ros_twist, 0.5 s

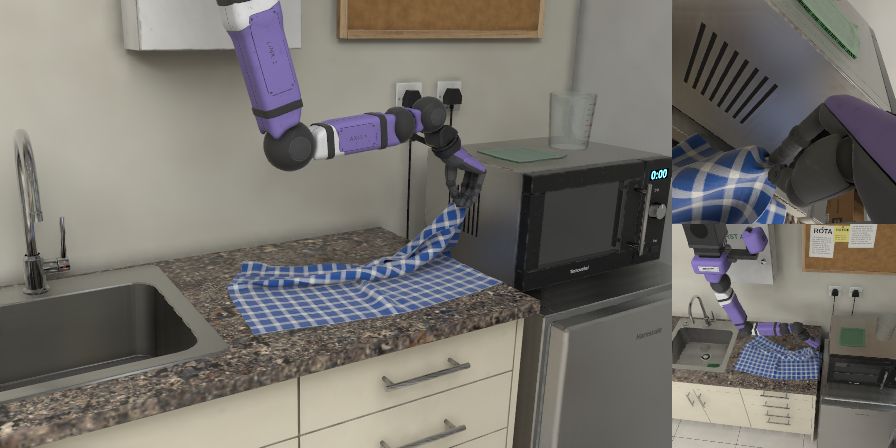R 530 6 1067, -1 -1 -100, 100 -3 -1, 0, tips 16 43 122, 22 55 121, 5 42 120, -13 47 120, -28 50 106. Base. Camera -479 -1159 1451, 48 83 -28, 87 -50 1

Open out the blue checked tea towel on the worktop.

twist: {linear: {x: 0.019, y: -0.104, z: -0.115}, angular: {x: 0.01, y: 0.00, z: -0.19}}
gripper: {position: 0.000}
thumb: {thumb_x: 0.000, thumb_y: 0.000, thumb_z: 0.000}
index: {index_x: 0.000, index_y: 0.000, index_z: 0.000}
middle: {middle_x: 0.000, middle_y: 0.000, middle_z: 0.000}
ring: {ring_x: 0.000, ring_y: 0.000, ring_z: 0.000}
little: {little_x: 0.000, little_y: 0.000, little_z: 0.000}
cmd_vel: {linear: {x: 0.000, y: 0.000}, angular: {z: 0.000}}
